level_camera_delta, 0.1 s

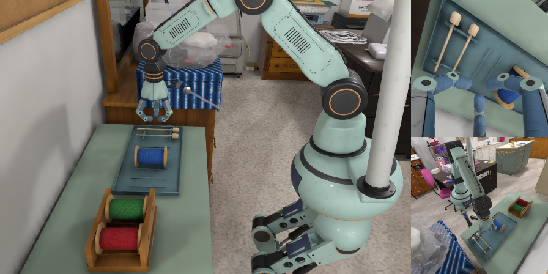R -150 540 983, 0 100 -1, 3 -1 -100, 24, tips 0 -22 132, 17 9 133, -16 9 132. Camera 659, 3 52 85, 100 -5 0

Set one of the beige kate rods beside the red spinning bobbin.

R503503534500500500496t500502499i498499499m502499499
